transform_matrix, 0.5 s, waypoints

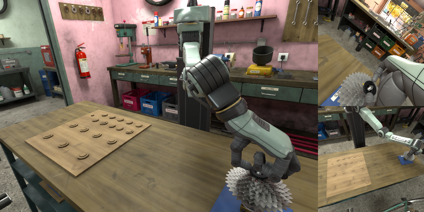R 777 314 142, 1 2 -100, 16 99 2, 18, tips 22 30 129, 23 82 130, 8 53 83, -13 49 74. Base. Camera 1150 226 450, -86 -36 -37, -36 93 -5
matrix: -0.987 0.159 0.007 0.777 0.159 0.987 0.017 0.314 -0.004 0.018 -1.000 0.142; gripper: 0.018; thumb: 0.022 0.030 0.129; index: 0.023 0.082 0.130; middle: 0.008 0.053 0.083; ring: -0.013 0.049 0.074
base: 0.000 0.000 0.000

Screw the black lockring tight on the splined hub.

matrix: -0.754 0.656 0.016 0.776 0.657 0.754 0.011 0.311 -0.005 0.019 -1.000 0.141; gripper: 0.003; thumb: 0.023 0.037 0.127; index: 0.024 0.074 0.128; middle: 0.008 0.054 0.079; ring: -0.013 0.051 0.069
